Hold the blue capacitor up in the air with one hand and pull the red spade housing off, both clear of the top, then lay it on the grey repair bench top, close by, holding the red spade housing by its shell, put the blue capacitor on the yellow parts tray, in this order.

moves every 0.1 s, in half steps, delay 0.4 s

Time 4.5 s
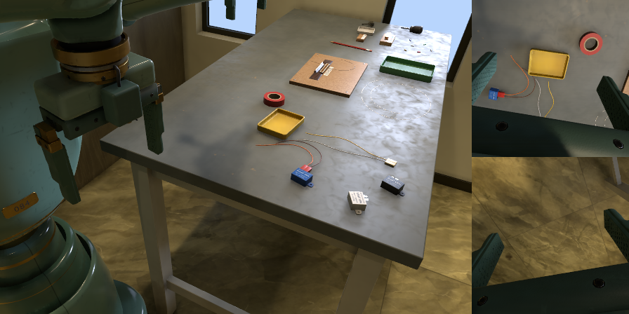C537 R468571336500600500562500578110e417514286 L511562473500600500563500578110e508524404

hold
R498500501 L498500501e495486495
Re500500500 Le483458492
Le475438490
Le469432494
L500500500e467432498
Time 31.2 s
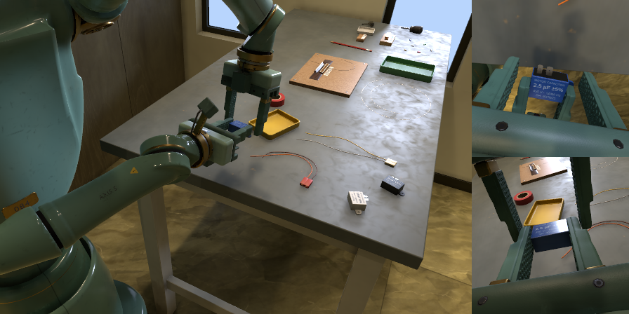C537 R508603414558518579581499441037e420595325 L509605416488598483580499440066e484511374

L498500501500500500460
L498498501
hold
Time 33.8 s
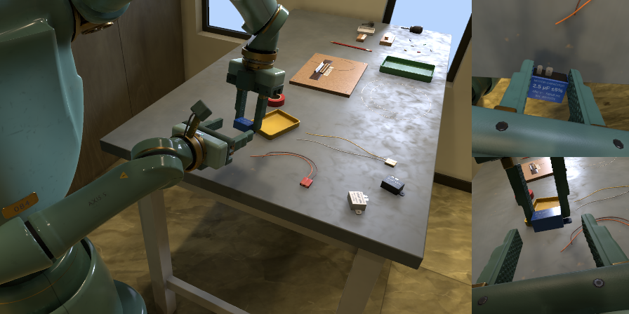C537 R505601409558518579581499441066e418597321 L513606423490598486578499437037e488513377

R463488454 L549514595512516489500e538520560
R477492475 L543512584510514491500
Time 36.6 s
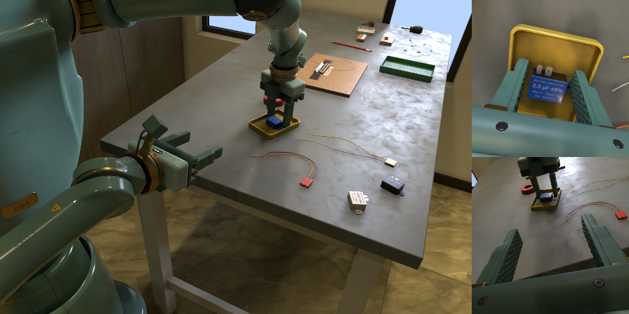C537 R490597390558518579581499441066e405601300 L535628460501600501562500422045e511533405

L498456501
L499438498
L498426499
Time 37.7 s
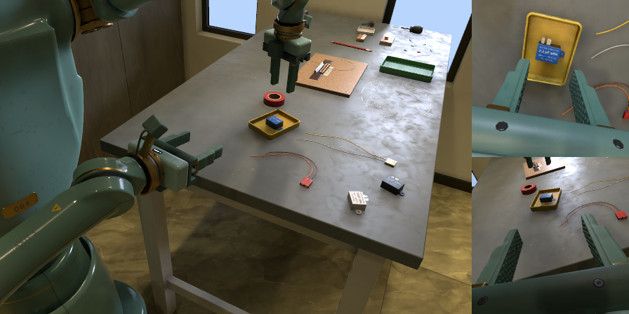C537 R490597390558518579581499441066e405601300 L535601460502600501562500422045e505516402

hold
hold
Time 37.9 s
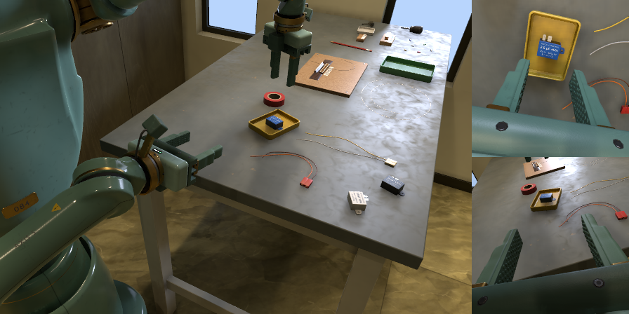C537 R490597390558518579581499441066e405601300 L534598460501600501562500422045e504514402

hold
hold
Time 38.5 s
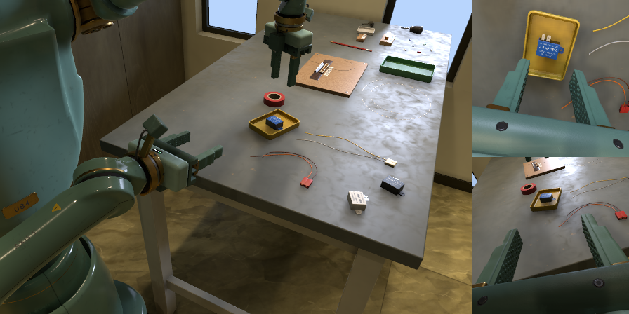C537 R491597390558518579581499441066e405602300 L535598460501600500562500422045e504513402

hold
hold
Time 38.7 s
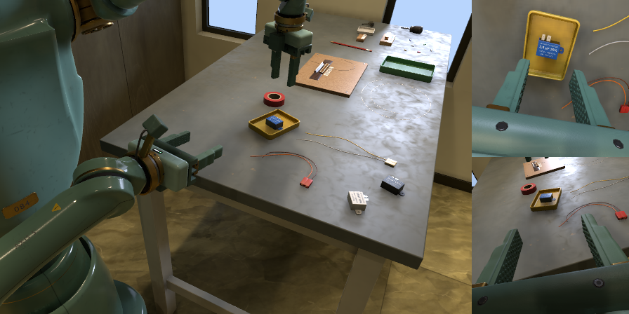C537 R491597390558518579581499441066e405602300 L535598460501600500562500422045e504513402

hold
hold
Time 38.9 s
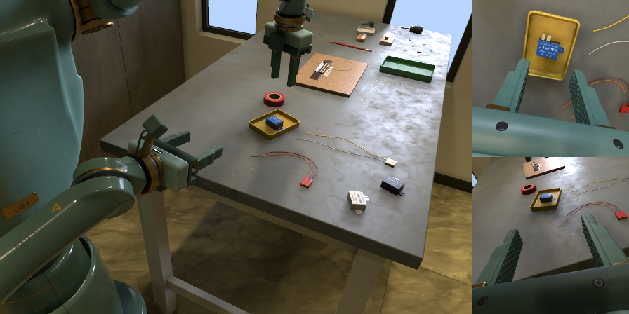C537 R491597390558518579581499441066e405602300 L535598460501600500562500422045e504513402

done
